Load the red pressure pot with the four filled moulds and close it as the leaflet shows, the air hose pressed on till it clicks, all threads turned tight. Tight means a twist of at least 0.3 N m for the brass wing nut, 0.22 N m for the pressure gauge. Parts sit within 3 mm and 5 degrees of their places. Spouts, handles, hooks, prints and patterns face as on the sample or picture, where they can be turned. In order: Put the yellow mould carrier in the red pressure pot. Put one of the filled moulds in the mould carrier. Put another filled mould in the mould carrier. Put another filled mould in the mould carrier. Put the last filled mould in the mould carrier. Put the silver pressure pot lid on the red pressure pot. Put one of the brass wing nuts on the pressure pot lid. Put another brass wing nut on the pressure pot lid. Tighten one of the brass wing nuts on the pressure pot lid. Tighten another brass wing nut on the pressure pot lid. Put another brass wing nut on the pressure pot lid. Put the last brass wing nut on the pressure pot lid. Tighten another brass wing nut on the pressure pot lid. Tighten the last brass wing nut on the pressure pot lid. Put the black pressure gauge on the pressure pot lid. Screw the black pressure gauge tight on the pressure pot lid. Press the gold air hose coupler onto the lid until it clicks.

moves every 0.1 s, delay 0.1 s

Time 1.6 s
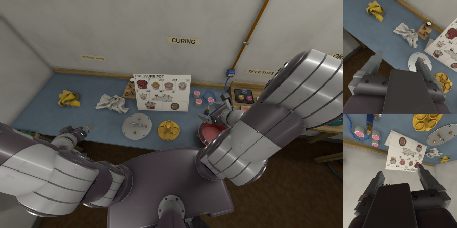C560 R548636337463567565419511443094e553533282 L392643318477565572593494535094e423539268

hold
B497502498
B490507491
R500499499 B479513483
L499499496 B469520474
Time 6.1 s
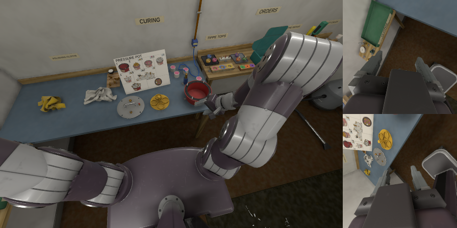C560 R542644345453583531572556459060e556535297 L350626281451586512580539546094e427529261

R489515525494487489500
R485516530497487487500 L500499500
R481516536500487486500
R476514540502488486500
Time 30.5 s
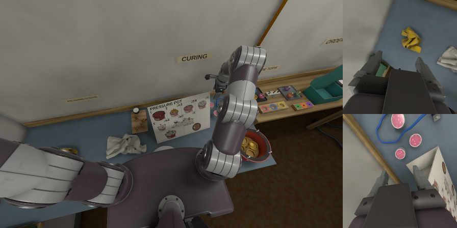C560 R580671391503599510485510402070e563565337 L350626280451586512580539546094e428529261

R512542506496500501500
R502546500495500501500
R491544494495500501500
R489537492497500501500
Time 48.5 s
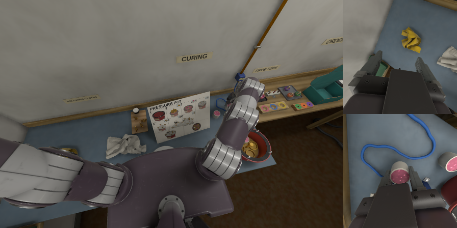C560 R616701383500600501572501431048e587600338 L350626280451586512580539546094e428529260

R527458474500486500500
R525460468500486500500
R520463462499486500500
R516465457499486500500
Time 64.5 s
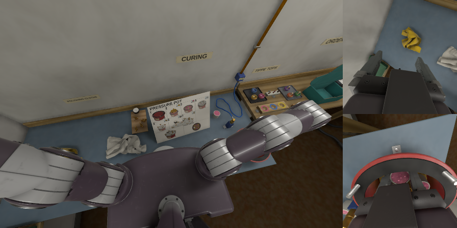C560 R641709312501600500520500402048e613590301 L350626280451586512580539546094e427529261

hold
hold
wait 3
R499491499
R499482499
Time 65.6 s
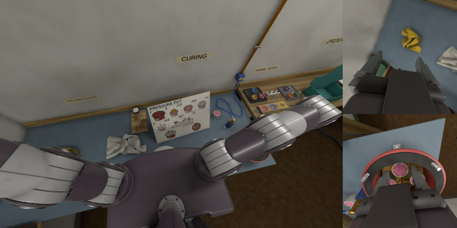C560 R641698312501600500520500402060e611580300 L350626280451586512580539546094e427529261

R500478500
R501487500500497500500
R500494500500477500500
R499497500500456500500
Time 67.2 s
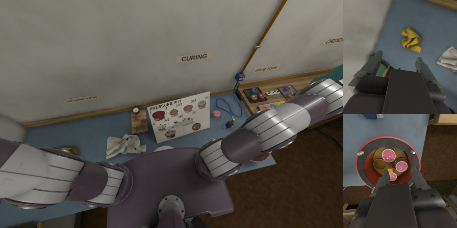C560 R635683319509600505591490540060e601564302 L350626280451586512580539546094e427529261

R470481528501482496500
R471483528500482498510
R471488530500482499500
R470491531500481499500
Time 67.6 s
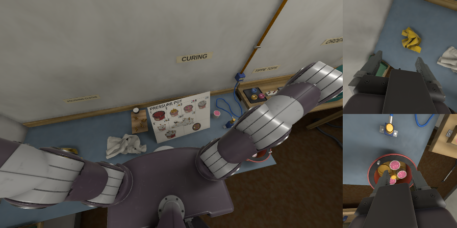C560 R623675330514598510577483561062e591556307 L350626280451586512580539546094e428529261

R470495533500481499500
R471497534500481499500
R471499535500481499500
R472500535501481499500
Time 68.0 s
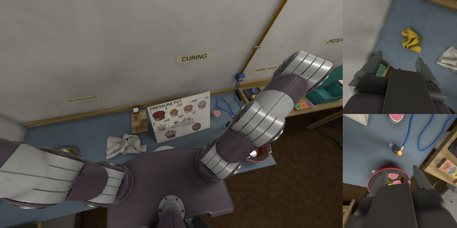C560 R612672343513598513557481580070e582554314 L350626280451586512580539546094e428529261

R472501534501481499500
R472504534500482499500
R472509533499482499500
R473515531498482500500
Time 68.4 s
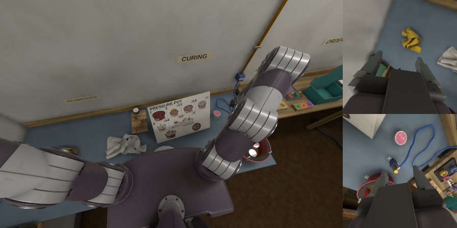C560 R600673358512598517534480592070e576556321 L350626280451586512580539546094e428529261

R476524527495482502500
R479532522492484504500
R485537515491486504500
R490539508491487504500
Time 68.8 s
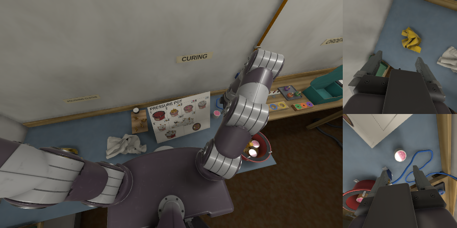C560 R591682369506599511510488599070e572566332 L350626280451586512580539546094e428529261

R494535503493490503500
R497529500495493502500
R499520499498496501500
R500512499
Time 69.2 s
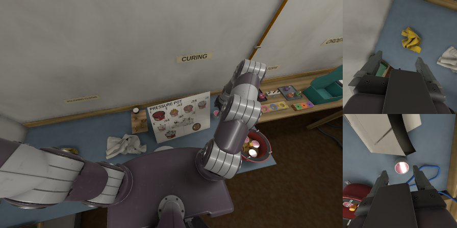C560 R587697371501600501495499600070e573580339 L350626280451586512580539546094e428529260

R501505499
hold
hold
hold
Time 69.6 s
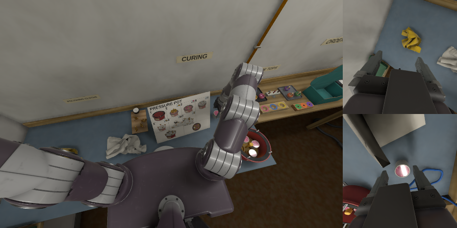C560 R588701371500600500493500600070e574583340 L350626280451586512580539546094e428529261

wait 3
R504501502
R508505504
R508512503499500500500
R506518501
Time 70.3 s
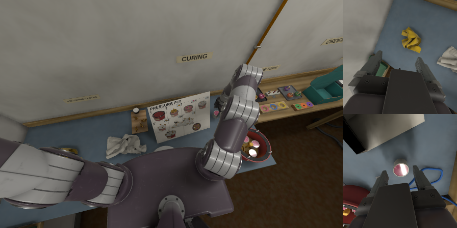C560 R590702373500600500493500600070e574585340 L350626280451586512580539546094e428529261

R503521501
R501520500
R499514499501500500500
R500508499
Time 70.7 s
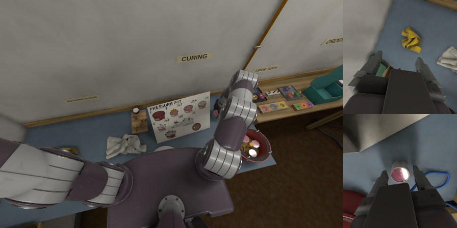C560 R591711373500600499493501600070e576593342 L350626280451586512580539546094e428529260

R500503499
hold
hold
R500499499500500500460
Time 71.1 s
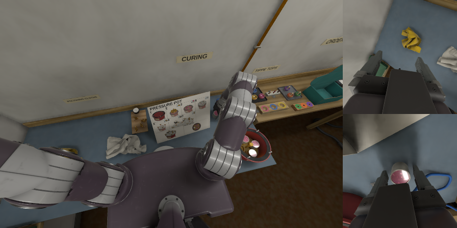C560 R591712373500600500493500600070e576595342 L350626280451586512580539546094e428529261

R500499499500500500460
R500499499500500500460
R500499499500500500490
R500499499500500500490
R500499499500500500490
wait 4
R500492499
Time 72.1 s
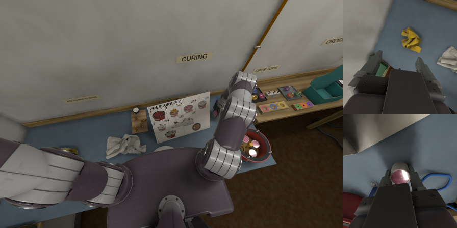C560 R591712373500600500493500600048e576595342 L350626280451586512580539546094e428529261

R499483499
R493470498
R487460497
R486453497
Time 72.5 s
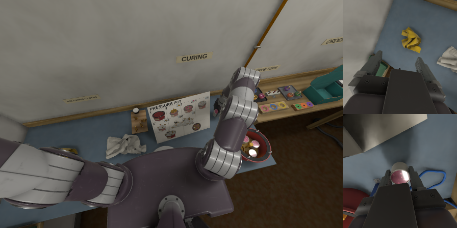C560 R588704373500600500493500600048e575589341 L350626280451586512580539546094e428529260

R490452497
R499453499
R508457501
R513464502
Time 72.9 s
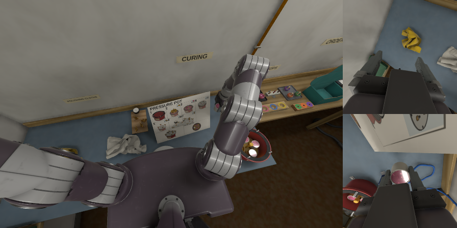C560 R586685372500600500493500600048e571572337 L350626280451586512580539546094e428529261

R512472501
R508481500
R505488500
hold
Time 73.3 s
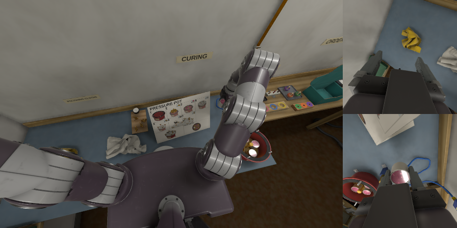C560 R590674373500600500493500600048e571565333 L350626280451586512580539546094e428529261

R501498499
hold
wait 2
B499500500
B493498496
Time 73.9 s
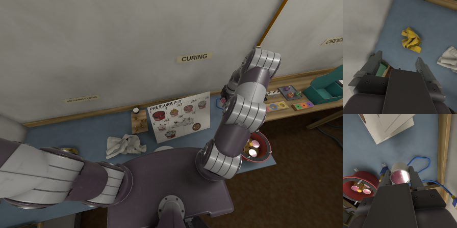C560 R591674373500600500493500600048e571564332 L350626280451586512580539546094e428529261

B482494488
B469491479
B457488472
B447485466
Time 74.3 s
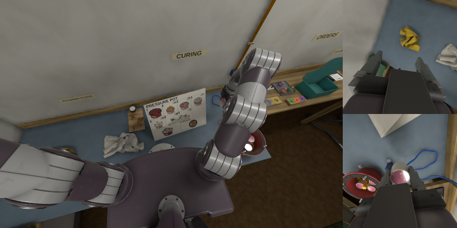C561 R591674371500600499493501600048e571564332 L351627279451587512580539546094e428529259

B441483462
B437482460
B437483460
B440484461
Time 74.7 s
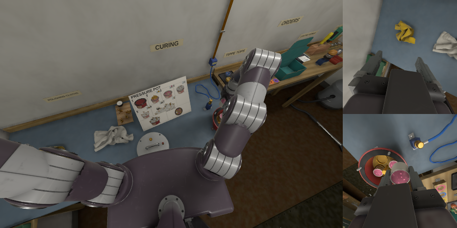C560 R591674373500600500493500600048e568564336 L350626280451586512580539546094e426529262

B447485465
B455487471
B466490478
B478494486
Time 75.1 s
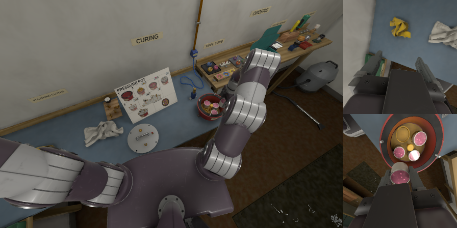C560 R590674374500600500493500600048e569564336 L350626281451586512580539546094e426529263

B491497494
hold
hold
hold
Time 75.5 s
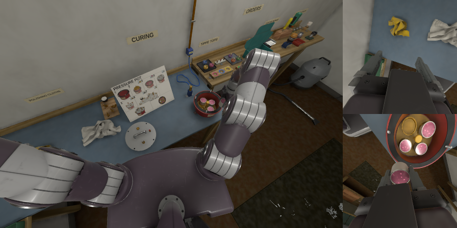C560 R591674373500600500493500600048e571565333 L350626281451586512580539546094e428529261

hold
hold
hold
hold
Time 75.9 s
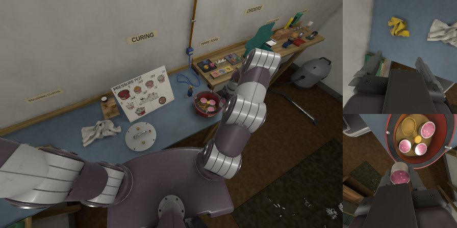C560 R591674373500600500493500600048e571564333 L350626280451586512580539546094e428529261

hold
R492498503500497500500
R482496507500493500500
R467494513500488500500
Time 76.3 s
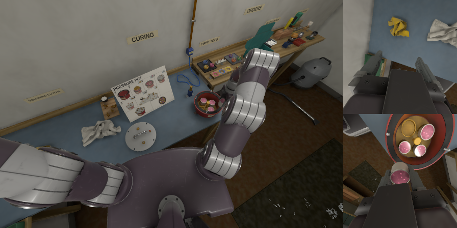C560 R588674374500600499491501600048e571564332 L350626280451586512580539546094e428529260

R456494518500484500500
R450499521500482500500
R453506520501483501500
R465515515501485501500
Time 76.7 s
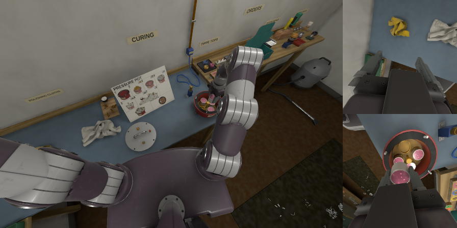C560 R571673382501600499468501595048e561564336 L350626280451586512580539546094e428529261

R480520509501489501500
R491519503500494501500
R498513500
R500506499501499500500
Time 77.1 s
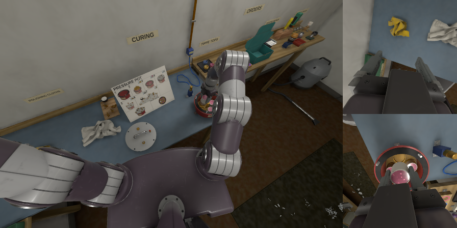C560 R563680386500600499456501590048e555571341 L350626280451586512580539546094e428529260

hold
hold
hold
hold
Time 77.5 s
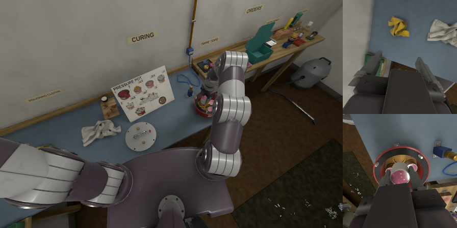C560 R563681386500600500456500590048e555572341 L350626280451586512580539546094e428529260

hold
R502499499
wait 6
R501506499
R501514498
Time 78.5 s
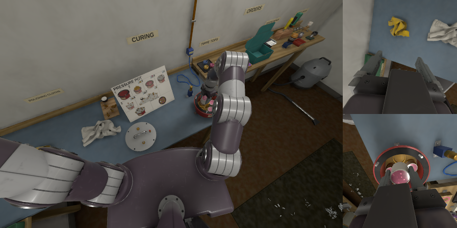C560 R563681386500600500456500590048e556572341 L350626280451586512580539546094e428529260

R501523498
R501527499
R501529499
R500528499
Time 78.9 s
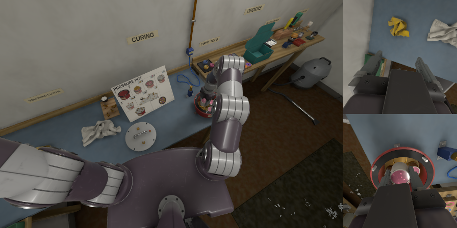C560 R564690385500600499456500590048e556578344 L350626280451586512580539546094e428529260

R500526498
R500523499
R501520499
R500517499
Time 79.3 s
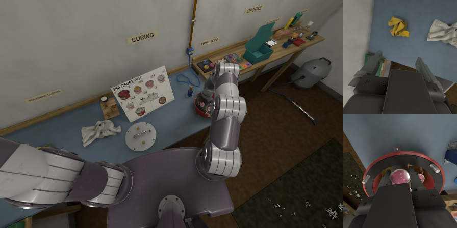C560 R564702385500600500456500590048e557587347 L350626280451586512580539546094e428529260

R500513499
R500509499
R502504500
R503502500
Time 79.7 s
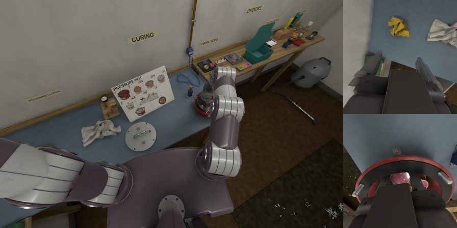C560 R564708385500600500456500590048e557593348 L350626280451586512580539546094e428529260

hold
R501501499
R500501499
R500502499
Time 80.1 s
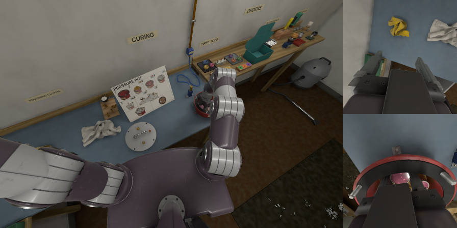C560 R564709386500600500456500590048e557594348 L350626280451586512580539546094e428529260

R500501499
hold
hold
R500500499500500500512
hold
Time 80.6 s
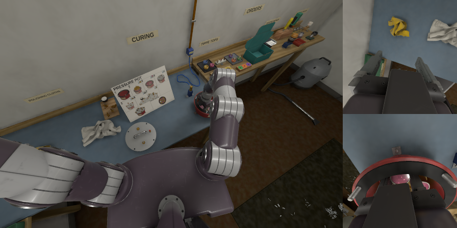C560 R564710385500600500456500590048e557594348 L350626280451586512580539546094e428529260

hold
hold
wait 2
R500491500
R500482500
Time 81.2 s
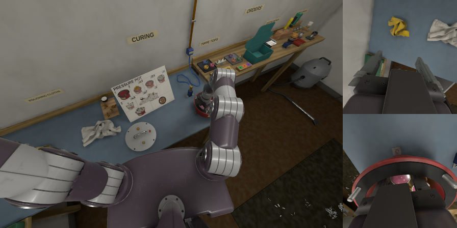C560 R564710385500600500456500590060e557595348 L350626280451586512580539546094e428529260

R500469499
R501461499
R501461499
R500469499499500500500
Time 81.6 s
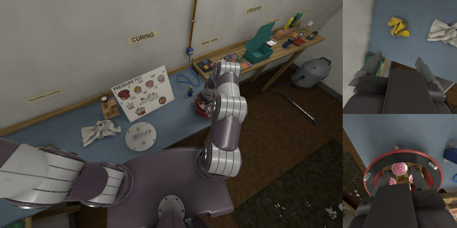C560 R564696386500600500456500590060e557585346 L350626280451586512580539546094e428529260

R500479499
R500486500500504500500
R501493499500523500500
R501497499500544500500
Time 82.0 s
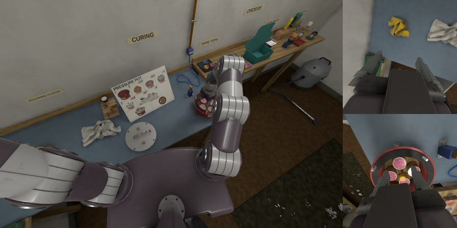C560 R564689385500600500461500592060e556577343 L350626280451586512580539546094e428529260

R501499499500555500500
R500500499500558500500
R500500499500558500500
R499499499500554501500
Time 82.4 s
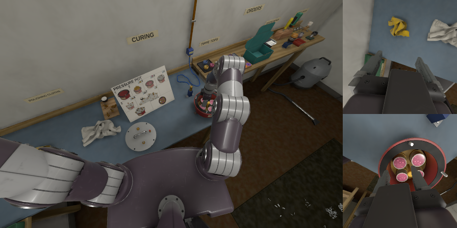C560 R564688385501600500537500593060e556577343 L350626280451586512580539546094e428529260

R495497497501536502500
R489495495503518503500
R478491491504510505500
R469488487505511508500
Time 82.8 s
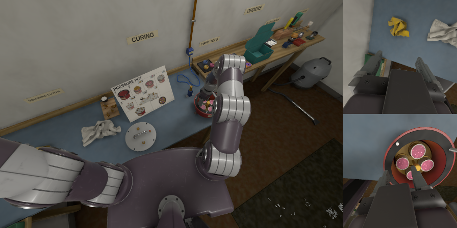C560 R561687384498600503574500567060e555575342 L350626280451586512580539546094e428529260

R463486485505513510500
R461486484505514512500
R461486483503514513500
R461486483502513513500
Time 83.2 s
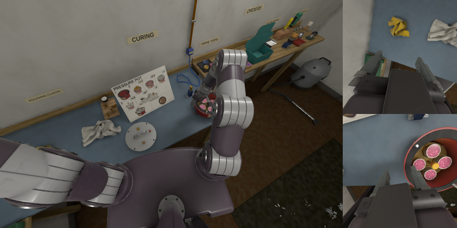C560 R545682379485598511585507551060e551567338 L350626280451586512580539546094e428529261

R460486483501513514500
R460486483499513514497
R463488484498514513500
R466490484497515511493
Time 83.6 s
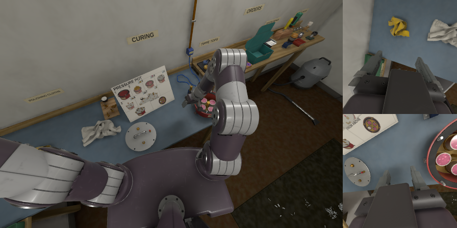C560 R529677372470594516591523534057e546562331 L350626280451586512580539546094e428529261

R467492485496516509500e486493492 Le500500500
R468493486495516508500
R469495486494516508500
R469496485494516508500
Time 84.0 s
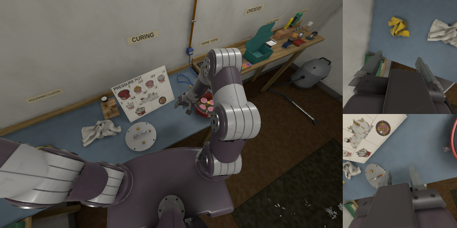C560 R515674366464591519593535510050e540559327 L350626280451586512580539546094e428529261

R469497485493516508500
R469499484492515507500
R469501483490515506500
R468502482488514505500
